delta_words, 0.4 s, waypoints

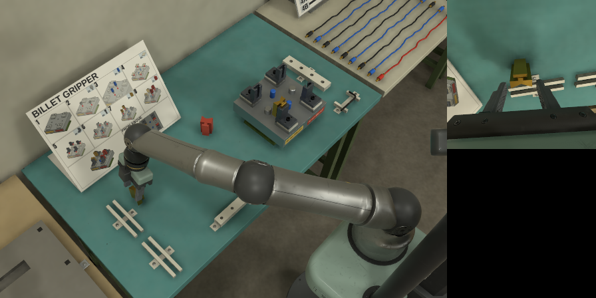R -269 1184 664, -21 96 -16, 62 0 -78, 52. Base. Camera 1251, 0 82 57, 100 0 0

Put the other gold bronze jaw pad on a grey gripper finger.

R left 1 down 15 tipaway 0 B500500500
